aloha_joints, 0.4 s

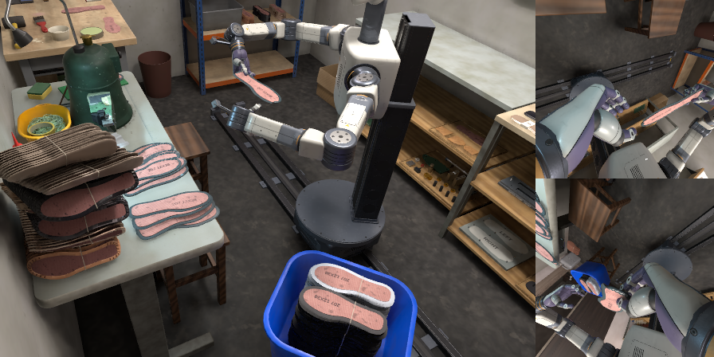R joints 77 41 -73 87 -49 79 -79, 507 -48 919, -47 88 2, 7 6 -100, 0, tips 15 36 124, 21 51 125, 4 51 125, -12 47 122, -28 49 109. L joints 77 74 -78 100 -39 79 -99, 437 229 918, -38 -92 2, -20 10 97, 40, tips 15 -19 124, 21 -74 125, 4 -74 125, -13 -74 122, -28 -77 109. Torso joints 538. Base. Camera 367 1503 1706, 1 -76 -65, -100 -6 6
[1.336, 1.293, -1.361, 1.749, -0.688, 1.386, -1.727, 0.42, 0.015, -0.019, 0.124, 0.021, -0.074, 0.125, 0.004, -0.074, 0.125, -0.013, -0.074, 0.122, -0.028, -0.077, 0.109, 1.337, 0.722, -1.275, 1.513, -0.860, 1.384, -1.377, 0.00, 0.015, 0.036, 0.124, 0.021, 0.051, 0.125, 0.004, 0.051, 0.125, -0.012, 0.047, 0.122, -0.028, 0.049, 0.109, 0.538, 0.000, 0.000, 0.000]

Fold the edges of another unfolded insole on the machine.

[1.335, 1.294, -1.361, 1.748, -0.687, 1.388, -1.729, 0.42, 0.016, -0.019, 0.124, 0.021, -0.074, 0.125, 0.004, -0.075, 0.125, -0.013, -0.074, 0.122, -0.028, -0.077, 0.109, 1.337, 0.723, -1.275, 1.516, -0.860, 1.380, -1.373, 0.00, 0.016, 0.049, 0.120, 0.020, 0.042, 0.122, 0.004, 0.048, 0.123, -0.012, 0.047, 0.122, -0.028, 0.049, 0.109, 0.538, -0.009, 0.015, 0.224]
